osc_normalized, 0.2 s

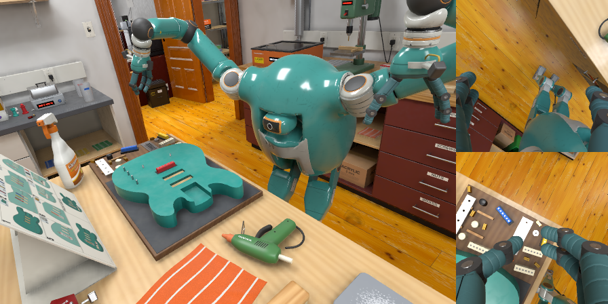R 328 -514 1125, 3 -40 -92, -96 -26 9, 21, tips 0 -19 145, 12 19 147, -12 18 146. L 287 380 1134, 0 0 -100, 50 -87 0, 126, tips 0 75 145, 12 -74 147, -12 -74 147. Base. Camera 959 438 1397, -67 -57 -48, -60 79 -11

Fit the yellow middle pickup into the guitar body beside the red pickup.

[-0.092, -0.063, -0.049, 0.061, -0.037, -0.121, 0.67, 0.000, 0.000, 0.000, 0.000, 0.000, 0.000, 0.000, 0.000, 0.000, 0.000, 0.000, 0.000, 0.000, 0.000, 0.000, -1.00, 0.000, 0.000, 0.000, 0.000, 0.000, 0.000, 0.000, 0.000, 0.000, 0.000, 0.000, 0.000]
